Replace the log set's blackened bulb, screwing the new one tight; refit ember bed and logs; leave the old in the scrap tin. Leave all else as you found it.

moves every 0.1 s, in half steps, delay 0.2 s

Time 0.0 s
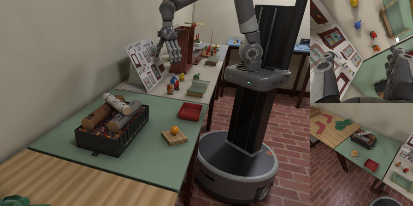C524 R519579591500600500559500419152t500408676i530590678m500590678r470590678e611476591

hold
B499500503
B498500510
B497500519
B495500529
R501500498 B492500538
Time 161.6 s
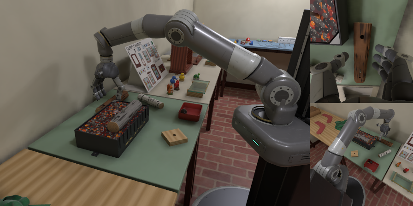C524 R446612511500600500406500534074t500450676i530547678m500547679r470547678e526522456

R500534500
R501526498
R500518500
R500508500
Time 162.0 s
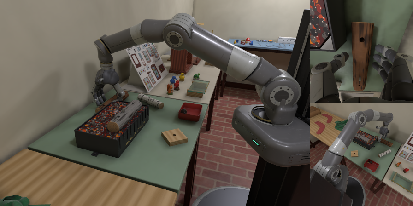C524 R446620511500600500406500534074t500450676i530547678m500547679r470547678e524525456

hold
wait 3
Rt500505500i500495500m500495500r500495500
hold
Rt500505500i500495500m500495500r500495500
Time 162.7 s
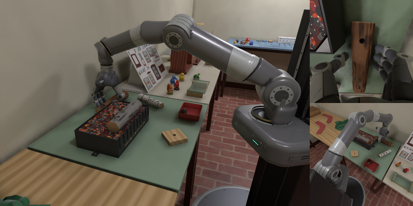C524 R446621511500600500406500534074t500450676i530547678m500547679r470547678e524525456

Rt500505500i500495500m500495500r500495500
Rt500505500i500495500m500495500r500495500
Rt500505500i500495500m500494500r500495500
Rt500505500i500495500m500494500r500494500
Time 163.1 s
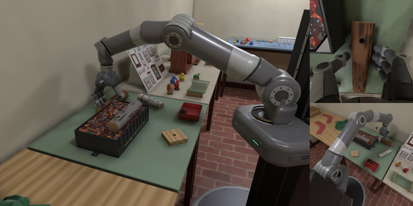C524 R446621511500600500406500534064t500455676i530542678m500542679r470542678e524525456

Rt500505500i500495500m500494500r500494500
Rt500501500i500495500m500494500r500494500
Rt500501500i500499500m500498500r500499500
Rt500511498i500496499m500495498r500495499
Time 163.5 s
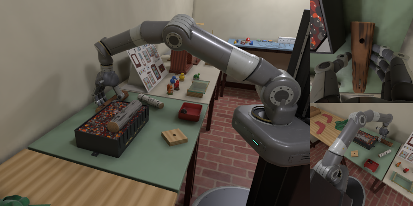C524 R446621511500600500406500534053t500460676i530537678m500536679r470536679e524525456

Rt500521495i500492498m500491497r500491497
Rt500528492i500488497m500487496r500487496
Rt500526492i500488497m500486497
R500494500t500526492i500487497m500485497r500486497
R500484500
R500464500
